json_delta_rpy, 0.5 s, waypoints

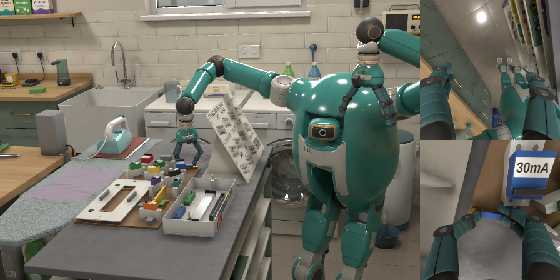R 353 -474 928, 1 1 -100, 82 -57 0, 30, tips 0 -23 144, 12 21 145, -12 26 146. L 405 305 1251, 0 0 -100, 0 -100 0, 126, tips 0 75 145, 12 -74 147, -12 -74 147. Base. Camera 1705 956 1647, -69 -66 -30, -68 73 -5

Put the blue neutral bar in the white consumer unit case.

{"right": {"position": {"x": -13.5, "y": 13.3, "z": -1.2}, "rotation": {"roll": 0.0, "pitch": 0.1, "yaw": -7.3}, "grip": 0.11, "thumb": {"thumb_x": 0.0, "thumb_y": 3.2, "thumb_z": 0.4}, "index": {"index_x": 0.0, "index_y": -1.9, "index_z": 0.2}, "middle": {"middle_x": 0.0, "middle_y": -7.0, "middle_z": -0.9}}, "left": {"position": {"x": -0.1, "y": 0.0, "z": -0.3}}}
